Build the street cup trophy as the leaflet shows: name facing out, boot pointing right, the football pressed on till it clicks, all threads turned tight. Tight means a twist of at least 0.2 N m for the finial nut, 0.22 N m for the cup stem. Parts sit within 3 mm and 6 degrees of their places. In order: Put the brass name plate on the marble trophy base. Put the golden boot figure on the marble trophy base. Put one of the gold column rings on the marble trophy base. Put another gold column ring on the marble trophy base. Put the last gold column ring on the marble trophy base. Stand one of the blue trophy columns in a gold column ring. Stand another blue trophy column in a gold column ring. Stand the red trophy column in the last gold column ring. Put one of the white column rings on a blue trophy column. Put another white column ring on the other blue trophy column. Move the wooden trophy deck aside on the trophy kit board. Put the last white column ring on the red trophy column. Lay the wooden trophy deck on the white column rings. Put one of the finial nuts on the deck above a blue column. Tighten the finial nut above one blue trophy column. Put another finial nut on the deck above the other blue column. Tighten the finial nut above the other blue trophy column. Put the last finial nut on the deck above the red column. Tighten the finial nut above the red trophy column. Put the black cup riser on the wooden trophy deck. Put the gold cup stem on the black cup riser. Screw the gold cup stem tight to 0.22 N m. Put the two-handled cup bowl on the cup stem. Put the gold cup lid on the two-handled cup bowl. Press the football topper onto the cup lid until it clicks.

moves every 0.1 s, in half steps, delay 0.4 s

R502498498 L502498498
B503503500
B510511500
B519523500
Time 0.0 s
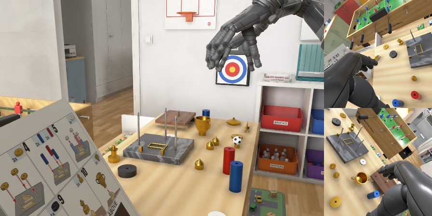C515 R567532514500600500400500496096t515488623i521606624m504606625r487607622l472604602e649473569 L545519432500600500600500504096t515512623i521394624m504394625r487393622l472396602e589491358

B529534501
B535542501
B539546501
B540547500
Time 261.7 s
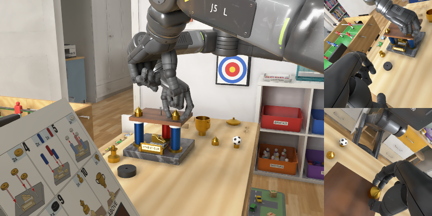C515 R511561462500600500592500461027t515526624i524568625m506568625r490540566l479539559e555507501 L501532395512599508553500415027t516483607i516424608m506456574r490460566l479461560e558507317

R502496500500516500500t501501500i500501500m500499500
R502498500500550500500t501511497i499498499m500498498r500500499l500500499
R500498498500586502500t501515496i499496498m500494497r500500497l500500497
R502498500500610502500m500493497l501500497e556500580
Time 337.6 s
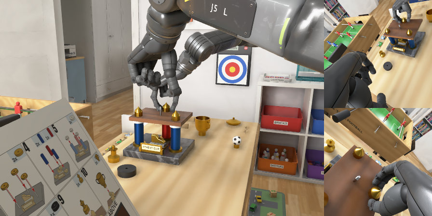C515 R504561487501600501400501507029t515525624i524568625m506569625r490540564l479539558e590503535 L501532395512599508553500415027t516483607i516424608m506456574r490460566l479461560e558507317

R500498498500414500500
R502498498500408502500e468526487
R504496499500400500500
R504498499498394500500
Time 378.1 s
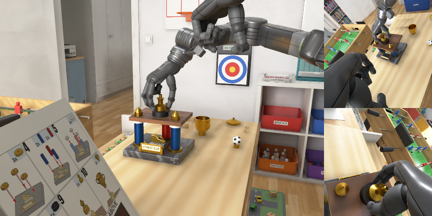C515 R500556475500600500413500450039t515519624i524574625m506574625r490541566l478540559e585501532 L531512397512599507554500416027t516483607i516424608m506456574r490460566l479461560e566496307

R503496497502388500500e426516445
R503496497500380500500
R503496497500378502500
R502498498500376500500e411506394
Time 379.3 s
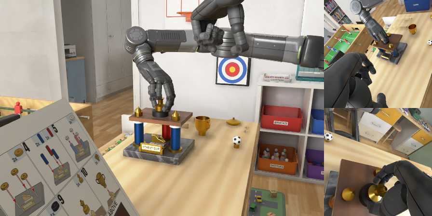C515 R500556475500600499567500426039t515519624i524574625m506574625r490541566l479539560e556509503 L531512397512599507554500416027t516483607i516424608m506456574r490460566l479461560e566495307

R502498502502508500500t500505500i500495500m500495500
R502498500500508500500t500504500i500495500m500495500
R502498498500508500500t500499500i500498500m500499500
R502498498500516500500t501509498i499495499m500495498r500500499l500500499
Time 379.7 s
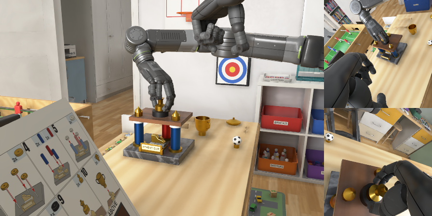C515 R500556475500600500566500425033t515523624i524570625m506570625r490541566l479539560e555509503 L531512397512599507554500416027t516483607i516424608m506456574r490460566l479461560e566496307

R502498500502548502500t502520494i498491497m499491496r500500497l500500497e529498547
R502498500502584502500t503527491i498488496m499487495l501500497
R502496500500606502500r500500497e574492594
R502496500500614502500t502525492i498487496m500486495r500500497l501501497
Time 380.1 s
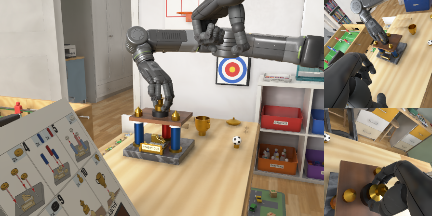C515 R500556475500600500561500421030t515524624i524568626m506569626r490541566l479539560e556509504 L531512397512599507554500416027t516483607i516424608m506456574r490460566l479461560e566496307

R502496500500614502500
R500496500500614502500r500500497e576486564
R500496500500606502500r500500497l500500498
R500496500500600502500e550466532
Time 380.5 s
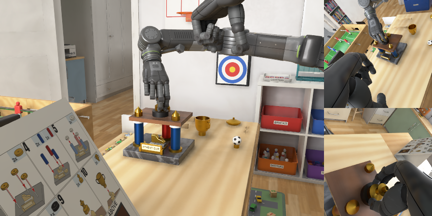C515 R500557476500600501504501400026t515527624i524567625m506569625r490541562l479539556e569508520 L531512397512599507554500416027t516483607i516424608m506456574r490460566l479461560e566496307

R500496500500594502500r499501497l500500498
R500496502500588502500
R500496502502586502500
R502496502502586500500t501525492r500501498l500501499
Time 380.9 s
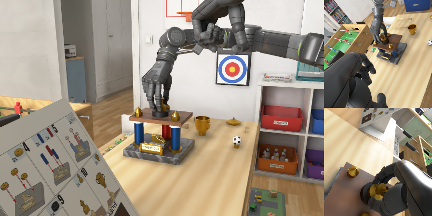C515 R500557475501600501437501422026t516526624i524567625m506568625r491541559l479540553e582505530 L531512397512599507554500416027t516483607i516424608m506456574r490460566l479461560e566496307

R502496502502588500500
R502496502500594500500
R502496502502602500500
R502496502502610500500t500525492r500501499l500501499
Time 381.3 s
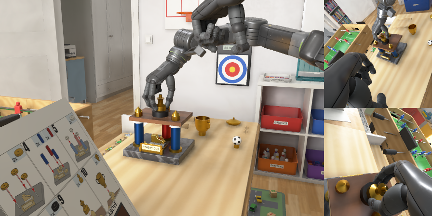C515 R500557475500600500405500469026t516526624i524567625m507568625r490541557l479540552e585499531 L531512397512599507554500416027t516483607i516424608m506456574r490460566l479461560e566496307

R502496502502614500500
R502496502502614500500e429472421
R502496502502614500500
R503496505502614500500
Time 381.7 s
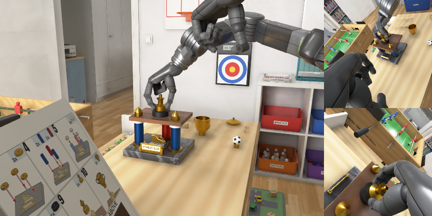C515 R500557475500600500406500534026t516526624i524567625m507568625r490542556l478541551e577495525 L531512397512599507554500416027t516483607i516424608m506456574r490460566l479461560e566496307

R503496503500614500500e440504419
R503496503500594498500
R505496503500556498500
R505496503
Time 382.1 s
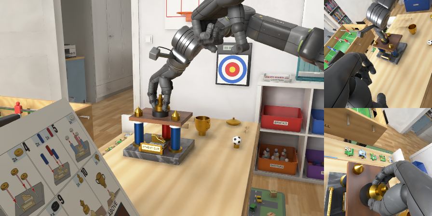C515 R499557475499600500454499589026t515525624i524566625m506567625r490543555l478542550e564492510 L531512397512599507554500416027t516483607i516424608m506456574r490460566l479461560e566496307

Ri499489497m499488495
hold
Rt501522494i499491498m500490497
R506496501500498498500t500508498i499497499m500496499
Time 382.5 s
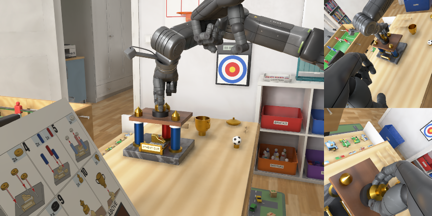C515 R499557475499600500496499600026t515525624i524566625m506567625r490543555l478542550e558493502 L531512397512599507554500416027t516483607i516424608m506456574r490460566l479461560e566495307

R504496501500494498500t500499500i499501500m501500500
R504496501500492498500t500499500i499502500m500501500
R504496501498490500500t499499500i500502500m500502500
R504498501498480500500t499499500i500502500m500503500
R504500501500466500500t499496500i500505500m500505500r500500501l500500501
R502500500500434498500r500499504l500498504e532490542
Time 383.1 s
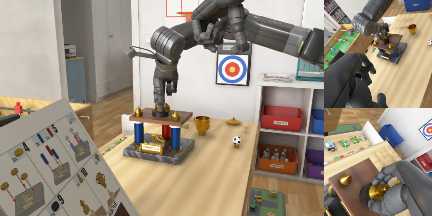C515 R500556476500600501494499600029t515523624i524567625m507568625r490543555l478542550e559493502 L531512397512599507554500416027t516483607i516424608m506456574r490460566l479461560e566495307

R502498500500404498500t499498499i500504500m500503500r500497505l501497504
R502498498500384500500r500498506l500499504
R502496498498380500500t500501500r500499503l500500502e569516585
R502498498498378500500r500500502l500500502
